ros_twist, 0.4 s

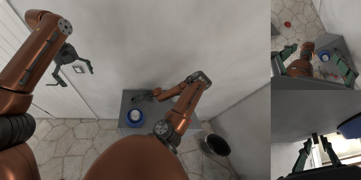R 470 -418 36, 60 66 -46, -74 67 0, 38. L 575 -92 469, 0 0 -100, 0 -100 0, 138. Camera 72 -55 825, 47 -45 -76, -69 -72 0

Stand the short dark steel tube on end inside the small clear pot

right_twist: {linear: {x: 0.002, y: 0.002, z: 0.002}, angular: {x: -0.11, y: 0.09, z: 0.01}}
right_gripper: {position: 0.038}
left_twist: {linear: {x: 0.000, y: 0.000, z: 0.000}, angular: {x: 0.00, y: 0.00, z: 0.00}}
left_gripper: {position: 0.138}
